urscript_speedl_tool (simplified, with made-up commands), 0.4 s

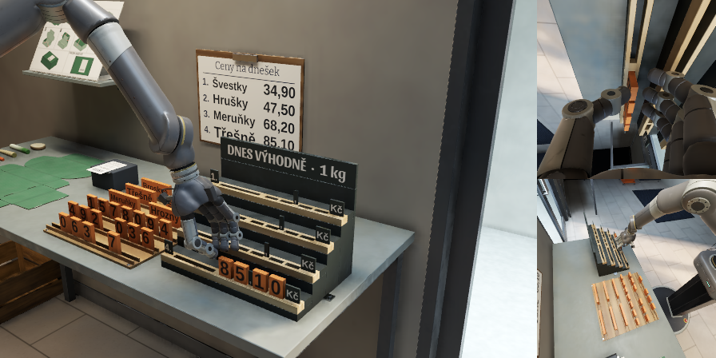R -123 564 1083, 31 95 -7, 55 -11 83, 17, tips 0 -6 172, 30 39 178, 0 35 178, -30 37 178. Camera 1517, 0 34 94, 100 0 0

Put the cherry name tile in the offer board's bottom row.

speedl(in_tool([0.203, -0.002, -0.084, -0.02, 0.09, 0.01]), a=5)
rq_move(223)
set_thumb([0.000, -0.001, 0.003])
set_index([0.000, 0.000, 0.000])
set_middle([0.000, 0.000, 0.000])
set_ring([0.000, 0.000, 0.000])
